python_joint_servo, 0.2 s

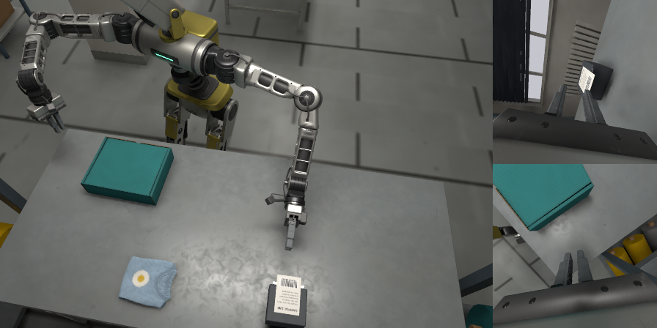R joints 95 65 -93 106 94 -78 -46, 454 -278 193, 15 17 -97, 99 -8 14, 11. L joints 87 94 -130 82 -77 -33 86, 444 656 139, 94 30 -17, -16 -6 -99, 32. Torso joints 426. Base. Camera 836 713 1207, -47 -25 -84, -47 88 0
right.servo_j([1.661, 1.142, -1.629, 1.853, 1.642, -1.360, -0.799])
right.gripper.move(0.011)
left.servo_j([1.518, 1.632, -2.269, 1.430, -1.338, -0.573, 1.502])
left.gripper.move(0.032)
torso.move(0.426)
base.move(0.000, 0.000, 0.000)

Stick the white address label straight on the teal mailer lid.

right.servo_j([1.665, 1.142, -1.627, 1.852, 1.644, -1.365, -0.800])
left.servo_j([1.411, 1.512, -2.318, 1.313, -1.292, -0.747, 1.590])
torso.move(0.424)
